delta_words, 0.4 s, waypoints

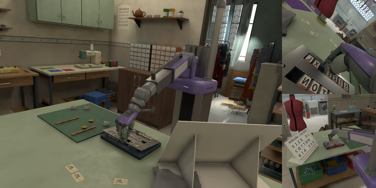R -40 458 832, -7 99 -9, -58 -11 -81, 0, tips 14 40 122, 22 55 121, 6 54 123, -8 29 64, -17 31 56. Base. Camera 518, 2 27 96, 100 -8 0

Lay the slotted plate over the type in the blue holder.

R left 3 down 1 away 1 tipaway 1t500526486i499491496m498482489r500500499l501500501 B500500500
